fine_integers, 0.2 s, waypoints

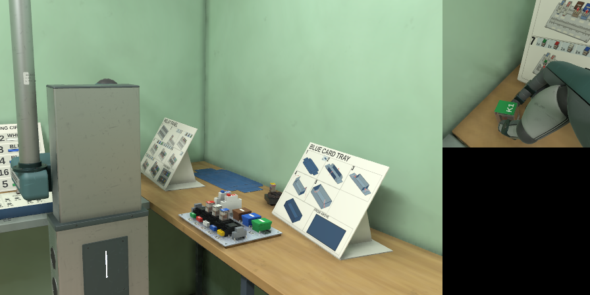R 723 -373 29, 68 20 -71, 23 -97 -5, 11, tips 15 27 124, 15 63 126, 7 43 71. Base. Camera -1361 367 556, 83 -52 -19, -53 -85 2
72347,-37326,2950,-27664,-2878,-11361,1101,1535,2742,12423,1546,6337,12597,668,4347,7061,0,0,0

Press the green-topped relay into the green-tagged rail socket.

72352,-37330,3137,-27687,-2926,-11272,2125,1543,2060,12429,1536,7157,12539,668,4347,7261,91,0,2
